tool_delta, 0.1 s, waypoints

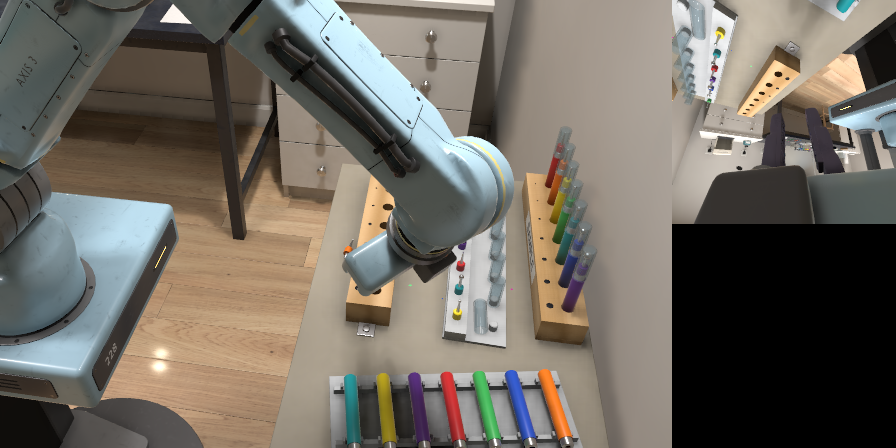R 72 510 506, -16 88 44, -81 14 -57, 22. Camera 684, 0 67 74, 100 -1 0

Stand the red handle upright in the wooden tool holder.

R528506507505495512500
